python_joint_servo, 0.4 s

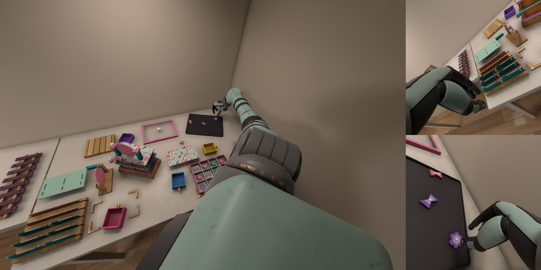R joints 7 57 31 44 90 -68 -29, 334 -742 57, 0 1 -100, 98 -22 0, 9, tips 12 24 105, 13 55 106, 6 36 62. L joints 20 15 9 128 80 -136 44, 424 238 195, 0 0 -100, -93 38 0, 14, tips 13 -26 105, 17 -52 106, 3 -52 106. Torso joints 310. Base. Head -59 46. Camera 66 -71 637, 31 -59 -75, -85 -52 5
right.servo_j([0.115, 0.992, 0.533, 0.762, 1.565, -1.191, -0.498])
right.gripper.move(0.009)
right.move_thumb(0.012, 0.024, 0.105)
right.move_index(0.013, 0.055, 0.106)
right.move_middle(0.006, 0.036, 0.062)
left.servo_j([0.342, 0.260, 0.149, 2.234, 1.392, -2.379, 0.772])
left.gripper.move(0.014)
left.move_thumb(0.013, -0.026, 0.105)
left.move_index(0.017, -0.052, 0.106)
left.move_middle(0.003, -0.052, 0.106)
torso.move(0.310)
base.move(0.000, 0.000, 0.000)
head.move(-1.024, 0.810)

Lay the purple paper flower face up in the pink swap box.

right.servo_j([0.119, 0.989, 0.529, 0.755, 1.557, -1.180, -0.509])
right.move_middle(0.005, 0.036, 0.061)
left.move_index(0.017, -0.053, 0.106)
head.move(-1.023, 0.810)
